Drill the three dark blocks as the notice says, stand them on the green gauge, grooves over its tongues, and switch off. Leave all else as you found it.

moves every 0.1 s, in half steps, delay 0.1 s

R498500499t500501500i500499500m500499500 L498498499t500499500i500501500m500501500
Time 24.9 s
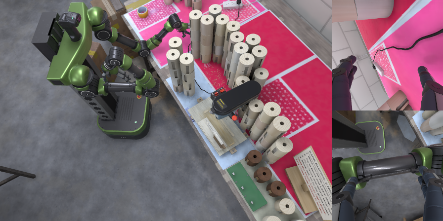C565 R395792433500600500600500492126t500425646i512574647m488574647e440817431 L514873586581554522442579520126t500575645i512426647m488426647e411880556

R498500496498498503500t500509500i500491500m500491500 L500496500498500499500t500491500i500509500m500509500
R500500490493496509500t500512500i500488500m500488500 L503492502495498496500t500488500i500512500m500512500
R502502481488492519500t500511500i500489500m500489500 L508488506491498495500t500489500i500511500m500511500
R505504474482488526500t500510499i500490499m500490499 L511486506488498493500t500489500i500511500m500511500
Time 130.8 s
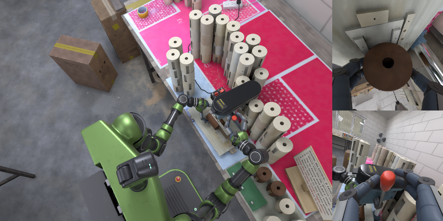C565 R555799369492500600589455507030t500476646i512523646m488523646e521834263 L534878402561562451578459546075t500545645i512454646m488454646e445842346

hold
hold
hold
hold
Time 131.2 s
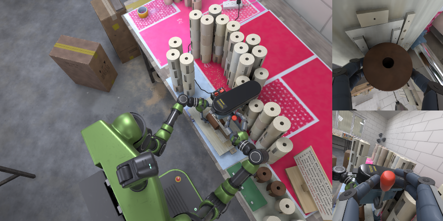C565 R555799369492500600589455507030t500476646i512523646m488523646e521834263 L534878402561562451578459546075t500545645i512454646m488454646e445842346

hold
hold
hold
hold
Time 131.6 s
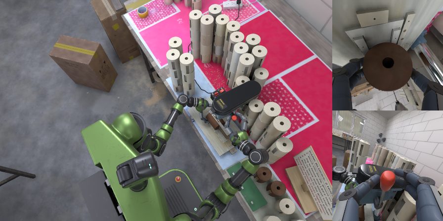C565 R555799369492500600589455507030t500476646i512523646m488523646e521834263 L534878402561562451578459546075t500545645i512454646m488454646e445842346

hold
hold
hold
hold
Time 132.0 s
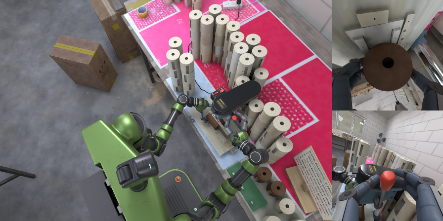C565 R555799369492500600589455507030t500476646i512523646m488523646e521834263 L534878402561562451578459546075t500545645i512454646m488454646e445842346

hold
hold
hold
hold
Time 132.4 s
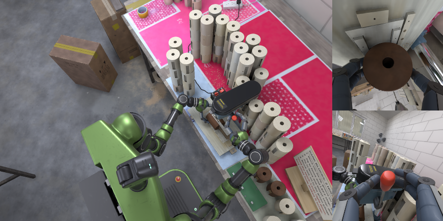C565 R555799369492500600589455507030t500476646i512523646m488523646e521834263 L534878402561562451578459546075t500545645i512454646m488454646e445842346

hold
hold
hold
hold
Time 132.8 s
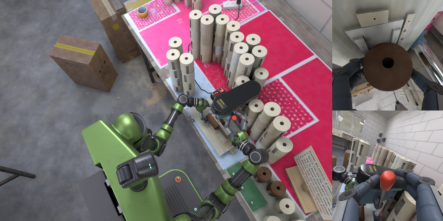C565 R555799369492500600589455507030t500476646i512523646m488523646e521834263 L534878402561562451578459546075t500545645i512454646m488454646e445842346

hold
hold
hold
hold
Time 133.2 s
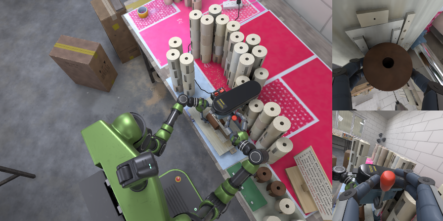C565 R555799369492500600589455507030t500476646i512523646m488523646e521834263 L534878402561562451578459546075t500545645i512454646m488454646e445842346

hold
hold
hold
hold
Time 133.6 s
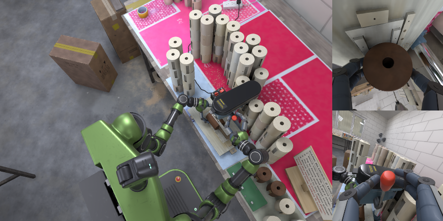C565 R555799369492500600589455507030t500476646i512523646m488523646e521834263 L534878402561562451578459546075t500545645i512454646m488454646e445842346

hold
hold
hold
hold
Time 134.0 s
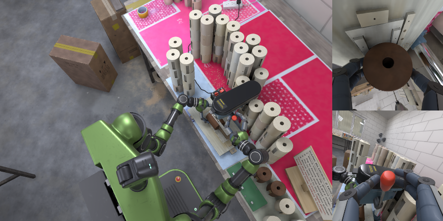C565 R555799369492500600589455507030t500476646i512523646m488523646e521834263 L534878402561562451578459546075t500545645i512454646m488454646e445842346

hold
hold
hold
hold
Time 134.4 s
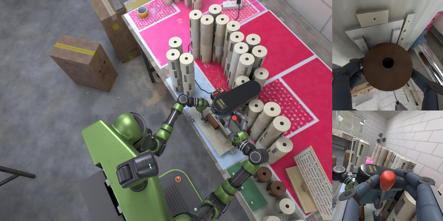C565 R555799369492500600589455507030t500476646i512523646m488523646e521834263 L534878402561562451578459546075t500545645i512454646m488454646e445842346

hold
hold
hold
hold
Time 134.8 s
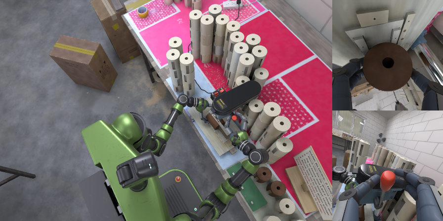C565 R555799369492500600589455507030t500476646i512523646m488523646e521834263 L534878402561562451578459546075t500545645i512454646m488454646e445842346

hold
hold
hold
L503500500
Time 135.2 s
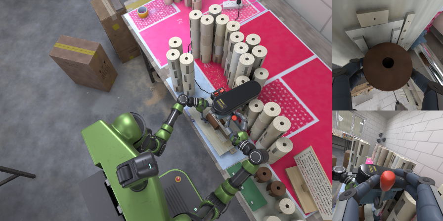C565 R555799369492500600589455507030t500476646i512523646m488523646e521834263 L534878402561562451578459546075t500545645i512454646m488454646e445842346

L506500502
hold
hold
L500500497
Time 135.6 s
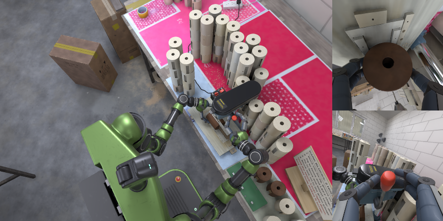C565 R555799369492500600589455507030t500476646i512523646m488523646e521834263 L535878403561562451579459546075t500545645i512453646m488454646e445842346

L498500496
hold
hold
R500498497
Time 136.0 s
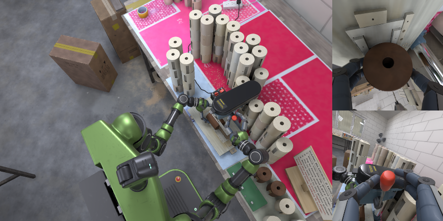C565 R555799369492500600589455507030t500476646i512523646m488523646e521834263 L535878402561562451579459546075t500545645i512454646m488454646e445842346

hold
hold
hold
hold
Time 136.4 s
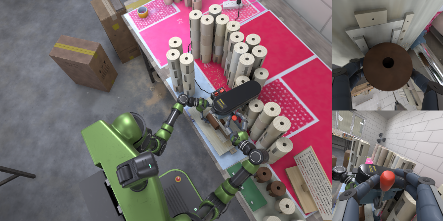C565 R555799369492500600589455507030t500476646i512523646m488523646e521834263 L535878402561562451579459546075t500545645i512454646m488454646e445842346

hold
hold
hold
hold
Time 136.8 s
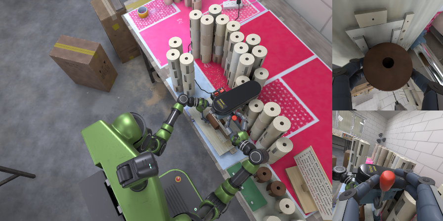C565 R556799369492500600589455507030t500476646i512523646m488523646e521834263 L535878402561562451579459546075t500545645i512454646m488454646e445842346

hold
hold
hold
hold
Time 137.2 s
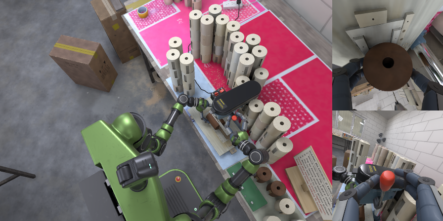C565 R556799369492500600589455507030t500476646i512523646m488523646e521834263 L535878402561562451579459546075t500545645i512454646m488454646e445842346

hold
hold
hold
hold
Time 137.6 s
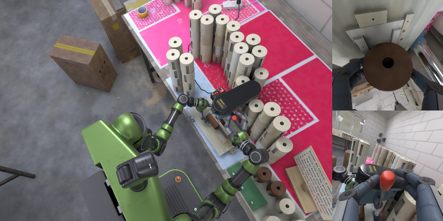C565 R555799369492500600589455507030t500476646i512523646m488523646e521834263 L535878402561562451579459546075t500545645i512454646m488454646e445842346

hold
hold
hold
hold
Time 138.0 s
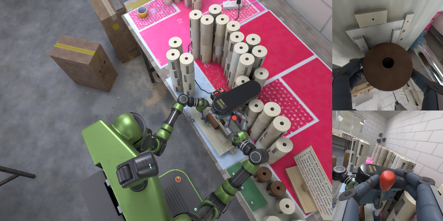C565 R555799369492500600589455507030t500476646i512523646m488523646e521834263 L535878402561562451579459546075t500545645i512454646m488454646e445842346

hold
hold
hold
hold
